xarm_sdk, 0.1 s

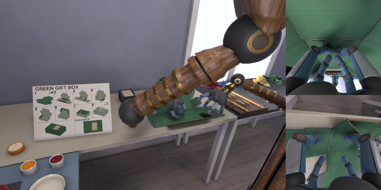R 529 -127 60, 32 39 -86, 54 67 50, 100, tips 0 -60 179, 57 1 178, 0 60 179, -60 0 179. L 567 72 26, -1 -47 -88, 73 60 -33, 20, tips 0 18 177, 19 2 177, 0 -21 179, -21 0 179. Base. Camera -239 662 632, 84 -32 -44, -34 -94 4
right.set_servo_cartesian([529.0, -126.5, 59.7, 149.8, 0.0, 141.2])
right.set_gripper_position(435)
right.move_thumb(0.0, -59.8, 178.8)
right.move_index(56.9, 0.5, 178.2)
right.move_middle(0.0, 59.7, 179.0)
right.move_ring(-60.0, -0.2, 179.2)
left.set_servo_cartesian([566.8, 71.7, 25.6, -159.6, 19.5, 136.6])
left.set_gripper_position(87)
left.move_thumb(0.0, 18.3, 177.4)
left.move_index(19.3, 1.8, 177.5)
left.move_middle(-0.2, -21.2, 179.4)
left.move_ring(-20.8, 0.1, 178.9)
base.move(0.0, 0.0, 0.0)

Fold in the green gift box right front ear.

right.set_servo_cartesian([524.6, -121.1, 56.0, 150.9, 0.1, 139.9])
right.set_gripper_position(436)
right.move_thumb(0.0, -59.7, 178.8)
right.move_index(59.4, 2.2, 179.2)
right.move_middle(0.0, 60.0, 179.1)
right.move_ring(-60.0, 0.3, 179.1)
left.set_servo_cartesian([567.0, 71.3, 12.7, -159.4, 19.3, 136.6])
left.set_gripper_position(192)
left.move_thumb(0.0, 42.4, 186.9)
left.move_index(40.7, 4.8, 185.5)
left.move_middle(0.2, -21.5, 179.7)
left.move_ring(-20.7, -0.4, 178.4)
base.move(-0.1, 0.0, 0.0)
